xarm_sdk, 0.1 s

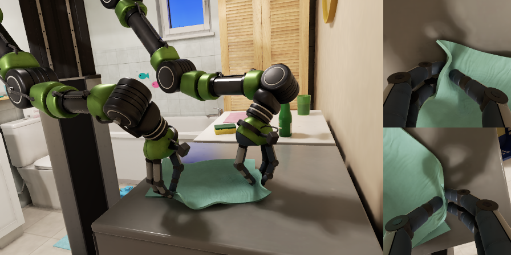R 554 162 896, 0 2 -100, 44 -90 -2, 2, tips 0 -15 146, 12 5 147, -12 5 148. L 617 370 892, 8 -5 -100, -20 -98 3, 1, tips 0 11 144, 12 -10 145, -12 -4 146. Camera 1120 -10 1191, -89 39 -25, 42 90 -9
right.set_servo_cartesian([554.1, 162.4, 896.4, -178.7, -0.4, 26.0])
right.set_gripper_position(15)
right.move_thumb(0.0, -14.6, 145.8)
right.move_index(11.5, 4.7, 147.0)
right.move_middle(-11.5, 4.9, 148.0)
left.set_servo_cartesian([616.8, 369.8, 892.1, 178.0, -4.9, -11.1])
left.set_gripper_position(8)
left.move_thumb(0.0, 11.3, 144.3)
left.move_index(11.5, -10.1, 145.1)
left.move_middle(-11.5, -4.0, 146.2)

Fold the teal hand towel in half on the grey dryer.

right.set_servo_cartesian([554.4, 162.5, 896.2, -178.7, -0.4, 26.0])
right.set_gripper_position(0)
right.move_thumb(0.0, -5.0, 142.4)
right.move_index(11.5, -1.6, 144.1)
right.move_middle(-11.5, -4.0, 144.2)
left.set_servo_cartesian([616.6, 369.8, 901.5, 179.4, -7.0, -10.9])
left.set_gripper_position(0)
left.move_thumb(0.0, 8.0, 142.8)
left.move_index(11.5, -8.9, 144.6)
left.move_middle(-11.5, 0.3, 144.3)
